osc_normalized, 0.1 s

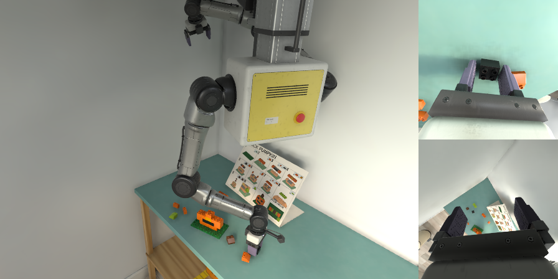R 548 118 806, 45 -27 -85, -2 -95 30, 94. L -95 47 17, 0 0 -100, -62 79 0, 46. Base. Camera -818 513 947, 85 -29 -44, -31 -95 2

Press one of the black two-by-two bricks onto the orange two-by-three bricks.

[0.000, 0.000, 0.000, 0.000, 0.000, 0.000, -1.00, 0.000, 0.000, 0.000, 0.000, 0.000, 0.000, 0.02, 0.000, 0.000, 0.000]
